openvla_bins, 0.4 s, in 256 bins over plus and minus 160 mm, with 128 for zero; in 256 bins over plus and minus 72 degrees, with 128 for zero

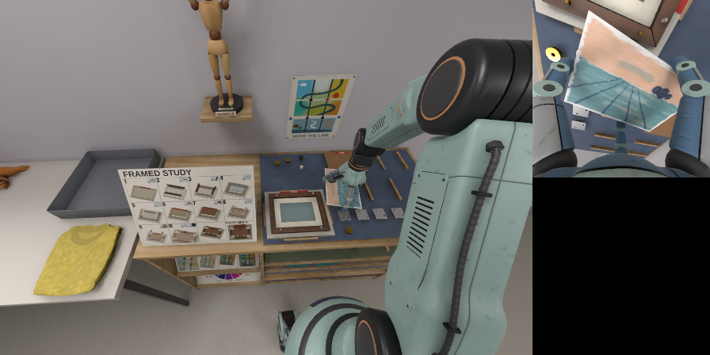R 298 51 769, -1 61 79, 13 -78 61, 142, tips 0 -77 148, 70 39 146, -70 40 147. Base. Camera 737, 0 -61 -79

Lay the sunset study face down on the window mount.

102 139 118 129 91 80 229 128 127 128 127 128 129 128 129 128 128 128 128
